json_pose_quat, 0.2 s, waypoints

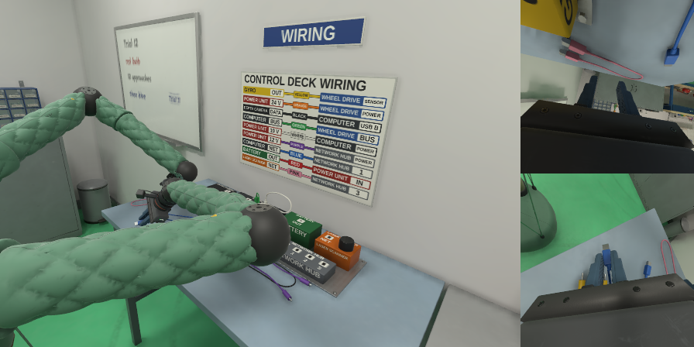R 535 201 53, -41 58 -70, 18 81 56, 14. L 694 376 68, -15 75 -64, -98 -20 -1, 36. Base. Camera 299 -764 587, 60 73 -34, 78 -62 4
{"right": {"position": [0.535, 0.201, 0.053], "rotation": [0.231, -0.020, -0.922, -0.310], "gripper": 0.014}, "left": {"position": [0.694, 0.376, 0.068], "rotation": [0.269, -0.702, 0.574, 0.325], "gripper": 0.036}, "base": [0.000, 0.000, 0.000]}

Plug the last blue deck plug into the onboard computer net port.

{"right": {"position": [0.511, 0.154, 0.052], "rotation": [0.137, 0.152, -0.914, -0.351], "gripper": 0.000}, "left": {"position": [0.653, 0.333, 0.068], "rotation": [0.265, -0.705, 0.571, 0.328]}}
